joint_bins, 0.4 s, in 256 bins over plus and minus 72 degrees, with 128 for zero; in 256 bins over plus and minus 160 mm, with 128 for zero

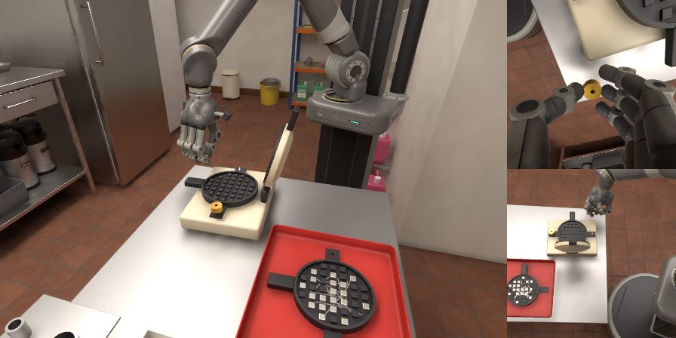R joints 41 30 19 106 -24 50 -34, 551 -231 79, 6 0 -100, 100 7 6, 23, tips 0 -23 175, 30 18 177, 0 24 178, -30 18 177. Torso joints 674. Base. Camera 1097 368 497, -69 -51 -51, -60 80 0

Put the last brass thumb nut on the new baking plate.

141 126 147 130 121 138 57 14 128 128 128 128 128 128 128 127 128 128 128 128 128 128 128 128
